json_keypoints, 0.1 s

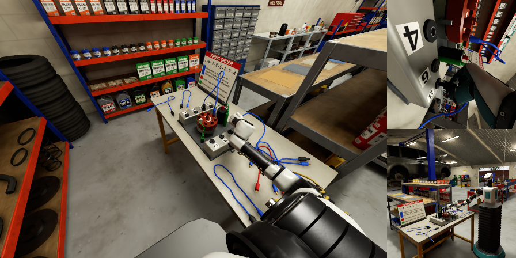R 463 -603 116, 12 -82 -56, 99 14 1, 5, tips 13 34 123, 15 64 125, 6 45 62, -10 43 56, -22 42 51. Base. Head -30 42. Camera 76 -48 651, 62 -37 -69, -50 -87 1
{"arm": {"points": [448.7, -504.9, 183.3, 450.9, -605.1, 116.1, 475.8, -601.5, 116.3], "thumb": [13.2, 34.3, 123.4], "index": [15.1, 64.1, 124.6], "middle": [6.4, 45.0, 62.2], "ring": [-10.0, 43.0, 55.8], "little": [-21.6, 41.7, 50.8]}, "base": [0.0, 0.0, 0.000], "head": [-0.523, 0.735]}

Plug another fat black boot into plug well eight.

{"arm": {"points": [449.9, -513.9, 193.2, 451.6, -603.3, 112.5, 471.4, -600.8, 112.7], "thumb": [19.4, 72.1, 103.0], "index": [24.6, 21.0, 98.6], "middle": [6.4, 45.1, 62.2], "ring": [-10.1, 43.3, 55.6], "little": [-21.2, 41.4, 51.6]}, "base": [0.0, 0.1, 0.000]}
